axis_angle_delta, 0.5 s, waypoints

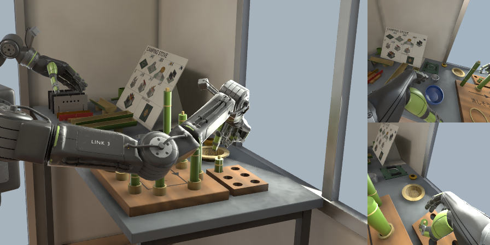R 672 -212 104, -11 37 -92, 96 27 0, 40, tips 15 19 125, 24 74 126, 7 74 126, -10 40 66, -21 39 59. L 450 250 216, 17 -68 -71, -97 -25 1, 96, tips 15 12 123, 21 -106 124, 4 -106 125, -13 -107 122, -28 -104 102. Base. Camera -388 -1268 582, 63 73 -27, 76 -65 2

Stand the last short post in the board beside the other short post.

right position: -0.1 -0.1 -4.9; gripper: 4.0; thumb: 0.0 0.0 0.0; middle: 0.0 0.0 0.0; ring: 0.0 0.0 0.0; little: 0.0 0.0 0.0
left position: 0.0 0.0 0.0
base: 0.0 0.0 0.0
